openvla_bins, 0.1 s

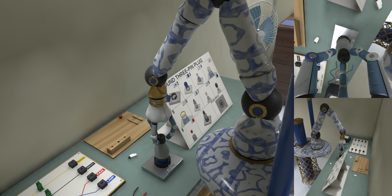R 49 143 1018, 8 85 51, 58 38 -72, 40, tips 0 -28 147, 25 14 147, -24 14 146. Base. Camera 795, -8 -86 -51

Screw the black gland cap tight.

128 128 129 128 128 128 73 128 128 128 128 128 128 128 128 128 128 128 128
